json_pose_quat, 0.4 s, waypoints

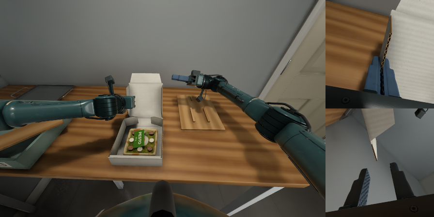R 645 -57 1076, 8 99 13, -86 0 51, 34. L 576 165 997, 86 -3 -50, -3 -100 0, 2. Base. Head 0 40. Camera 114 0 1330, 77 0 -64, 0 -100 0
{"right": {"position": [0.645, -0.057, 1.076], "rotation": [0.397, -0.300, 0.586, 0.639], "gripper": 0.034}, "left": {"position": [0.576, 0.165, 0.997], "rotation": [0.008, 0.866, -0.013, 0.499], "gripper": 0.002}, "base": [0.000, 0.000, 0.000], "head": [-0.002, 0.699]}

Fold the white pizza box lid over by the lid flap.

{"right": {"position": [0.647, -0.050, 1.075], "rotation": [0.396, -0.301, 0.586, 0.640], "gripper": 0.018}, "left": {"position": [0.576, 0.165, 0.993], "rotation": [0.007, 0.867, -0.013, 0.498], "gripper": 0.000}}
